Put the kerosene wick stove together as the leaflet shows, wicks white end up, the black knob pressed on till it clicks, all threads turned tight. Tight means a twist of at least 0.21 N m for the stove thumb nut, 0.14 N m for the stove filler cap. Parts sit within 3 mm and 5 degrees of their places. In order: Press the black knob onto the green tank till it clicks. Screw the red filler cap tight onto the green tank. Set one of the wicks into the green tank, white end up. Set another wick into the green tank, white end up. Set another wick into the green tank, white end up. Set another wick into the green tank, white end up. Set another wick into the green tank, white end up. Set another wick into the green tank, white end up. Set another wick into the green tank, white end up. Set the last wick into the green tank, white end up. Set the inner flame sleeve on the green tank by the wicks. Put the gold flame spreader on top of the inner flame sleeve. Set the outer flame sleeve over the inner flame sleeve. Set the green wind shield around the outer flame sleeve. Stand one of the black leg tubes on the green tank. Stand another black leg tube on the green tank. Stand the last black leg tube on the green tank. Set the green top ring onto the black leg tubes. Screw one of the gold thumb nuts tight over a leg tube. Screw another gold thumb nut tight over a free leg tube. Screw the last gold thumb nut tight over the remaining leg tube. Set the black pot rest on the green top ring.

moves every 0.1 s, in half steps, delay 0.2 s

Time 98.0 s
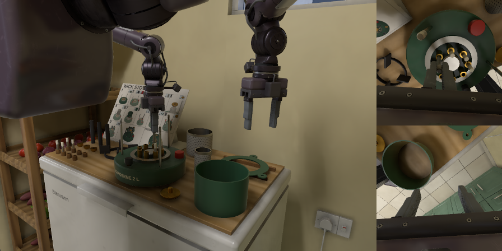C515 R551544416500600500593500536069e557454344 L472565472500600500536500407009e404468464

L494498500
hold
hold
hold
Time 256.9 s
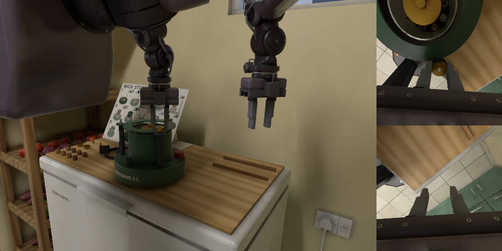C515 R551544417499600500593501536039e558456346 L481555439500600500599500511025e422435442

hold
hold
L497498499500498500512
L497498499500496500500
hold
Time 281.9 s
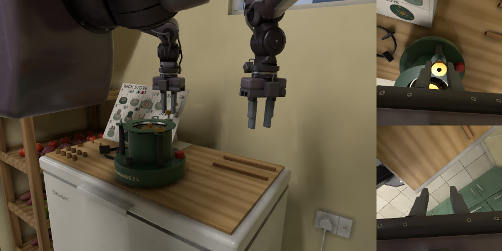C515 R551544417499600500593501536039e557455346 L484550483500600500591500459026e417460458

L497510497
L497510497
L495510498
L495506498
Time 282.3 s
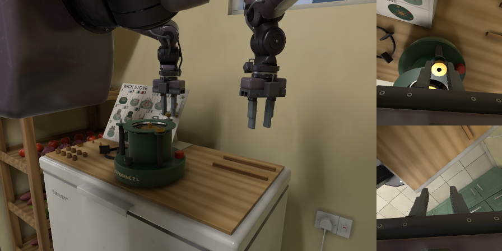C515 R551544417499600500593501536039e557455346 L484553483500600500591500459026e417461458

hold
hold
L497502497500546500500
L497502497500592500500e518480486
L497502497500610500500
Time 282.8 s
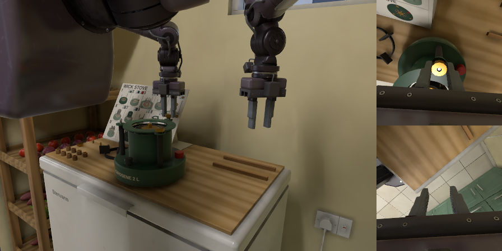C515 R551544417499600500593501536039e557455346 L484554483500600500591500459026e417462458

L497502497501612502500
L497502497501612502500
L497502497500612500500e513500495
L497502497500612500500e504508500
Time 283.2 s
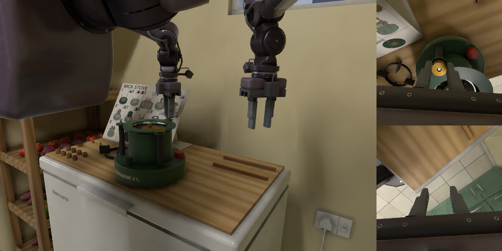C515 R551544417499600500593501536039e557455346 L485554483500600500538500407026e419456456

L497502497500612500500e506510500
L495502498500612500500
L495502498500612500500e509502496
L495502498500612500500e509512501
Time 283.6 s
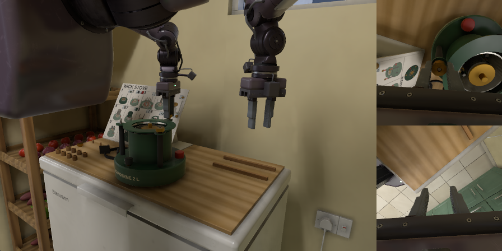C515 R551545417499600500593501536039e557455346 L485554483500600500456500410026e419455455

L495502498500612500500e509512501
L495502498500612500500e508508499
L495502498500612500500e509504496
L495502498500612500500e509504496
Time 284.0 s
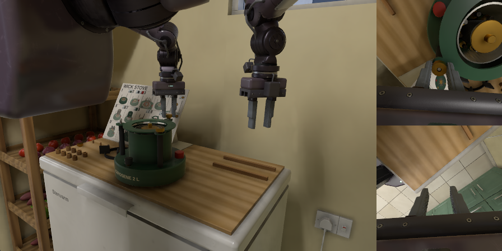C515 R551544417499600500593501536039e557455346 L484554483500600500403500474026e419455455

L495502498500612500500e510508498
L495502498500612500500e508508499
L495502498500610500500e508508499
L495500498501610502500e508510499
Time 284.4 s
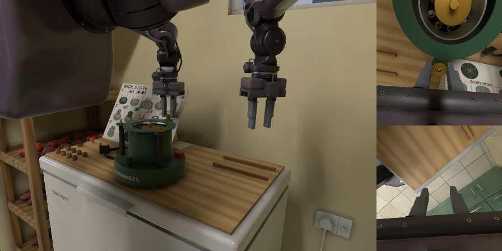C515 R551544417499600500593501536039e557455346 L484554483500600500417500555026e419455455

L495500498500612500500
L495500498500612500500e509502496
L495500498500612500500e510508498
L497500497500612500500e508510499
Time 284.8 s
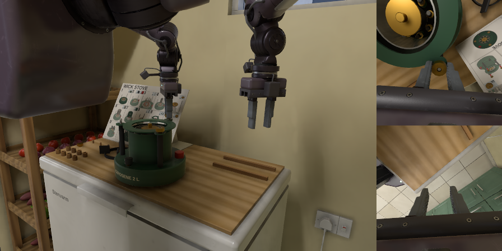C515 R551544417499600500593501536039e557455346 L484554483500600500486500599026e419454455

L497500497500610500500e510510498
L497500497500610500500
L497500497500604500500
L497500497500564500500
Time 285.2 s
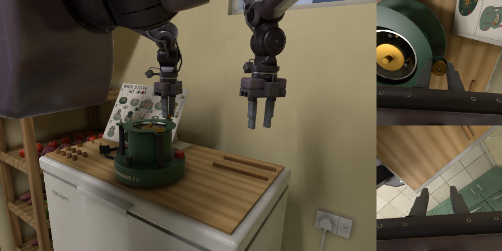C515 R551545417499600500593501536039e557455346 L484554483500600500565500576026e419455455

L495500498500522500500
hold
hold
L495500498500498500511
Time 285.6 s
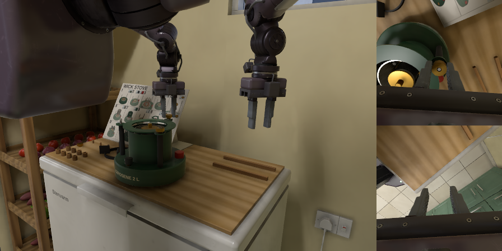C515 R551544417499600500593501536039e557455346 L484554483500600500593500536026e420452453

L495500498500496500500
hold
L497500497500488500500
L497500497500446500500
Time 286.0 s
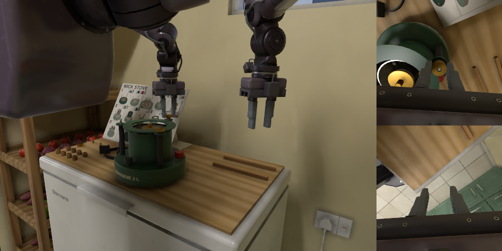C515 R551544417499600500593501536039e557455346 L484554483500600500593500536026e420452454

L497498499500404500500
L497498499500386500500
L497498499500384500500
L497498497500384500500
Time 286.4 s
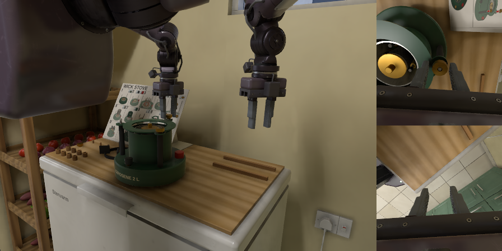C515 R551544417499600500593501536039e557455346 L484554483500600500564500577037e419455455

L496498500502382499500
L496500500502382499500
L495500498500382500500e503516501
L497498497500384500500e509504496
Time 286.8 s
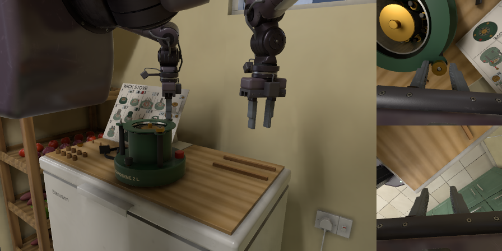C515 R551544417499600500593501536039e557455346 L484554483500600500480500598037e417461458

L497498497500384500500e511500496
L497500497500382500500e509504496
L497498499502382499500e507506497
L497498499502384499500e507504497
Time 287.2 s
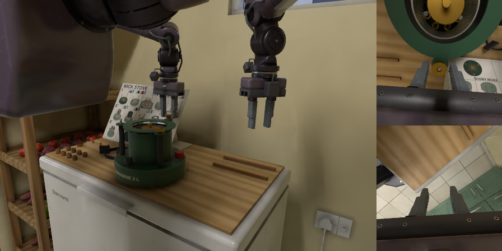C515 R551544417499600500593501536039e557455346 L484554483500600500411500546037e417463458

L495498498500384500500e509502496
L495500498500382500500e509502496
L495498498500382500500e509504496
L497498497500382500500e507506497
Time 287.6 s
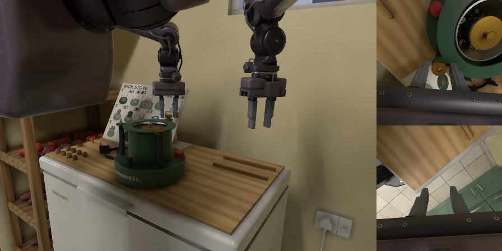C515 R551544417499600500593501536039e557455346 L484554483500600500409500459037e417463458

L497498499500382500500e509504496
L496500500500382500500e507504497
L495500498500384500500e507506497
L495498498500384500500e507504497
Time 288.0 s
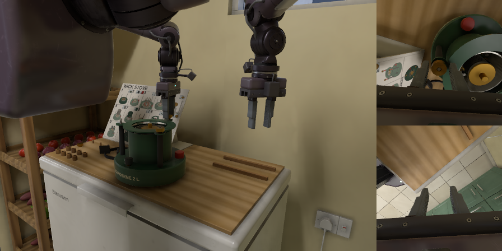C515 R551544417499600500593501536039e557455346 L484554483500600500475500403037e417463458

L497498499502382499500e509502496
L497498499502382499500e506504498
L497498497500390500500
L495500498500432500500
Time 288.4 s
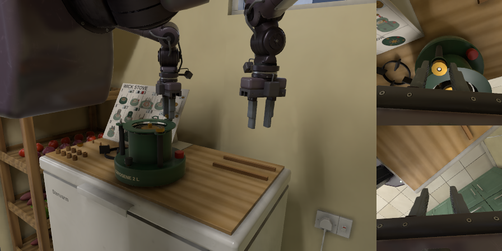C515 R551544417499600500593501536039e557455346 L484554483500600500560501420037e417463458

hold
hold
L497498497499500498500
hold
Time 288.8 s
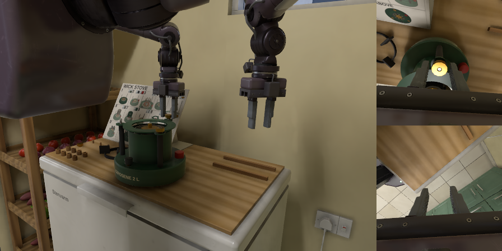C515 R551544417499600500593501536039e557455346 L484554483499600500587501451037e417465459

L497498497500500500500
hold
L497498499500500500477
L496498500500502500500
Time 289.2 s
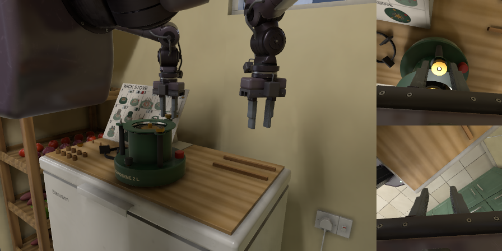C515 R551544417499600500593501536039e557455346 L484554483500600500587500451037e416465459

L495500498500510500500e512490493
L497500497500550500500e513474489
L497496499500594500500
L497498497500614500500
